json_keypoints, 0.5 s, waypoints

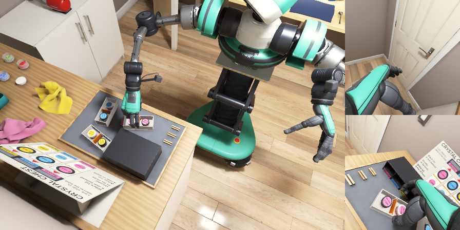R 546 -325 87, 0 -1 -100, 94 34 -1, 70, tips 15 5 125, 23 91 125, 6 88 125, -10 40 66, -21 39 60. L 499 280 294, 66 -38 -65, -36 -92 17, 96, tips 15 12 123, 21 -106 124, 4 -106 125, -13 -107 122, -28 -104 102. Base. Camera 963 56 976, -47 -24 -85, -45 89 0
{"right": {"points": [545.9, -323.4, 207.0, 503.2, -340.1, 87.3, 588.0, -309.2, 86.7], "thumb": [15.1, 4.5, 124.6], "index": [23.5, 91.3, 125.4], "middle": [6.4, 88.2, 125.5], "ring": [-9.8, 40.3, 66.5], "little": [-21.4, 39.4, 59.7]}, "left": {"points": [419.8, 325.2, 371.9, 478.5, 226.9, 303.6, 519.9, 333.5, 284.2], "thumb": [15.0, 12.0, 123.1], "index": [21.1, -105.7, 124.2], "middle": [4.0, -106.2, 125.3], "ring": [-12.6, -106.9, 121.5], "little": [-28.2, -104.4, 102.2]}, "base": [0.0, 0.0, 0.000]}

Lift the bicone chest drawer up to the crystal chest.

{"right": {"points": [547.3, -339.6, 193.8, 510.1, -357.2, 73.7, 585.3, -322.8, 73.8], "thumb": [15.2, 6.6, 123.6], "index": [23.4, 86.4, 125.4], "middle": [6.4, 86.3, 125.5], "ring": [-9.8, 40.2, 66.7], "little": [-20.9, 38.3, 59.4]}, "left": {"points": [419.8, 325.1, 371.9, 478.5, 226.8, 303.6, 519.9, 333.4, 284.2]}, "base": [0.0, 0.1, 0.000]}
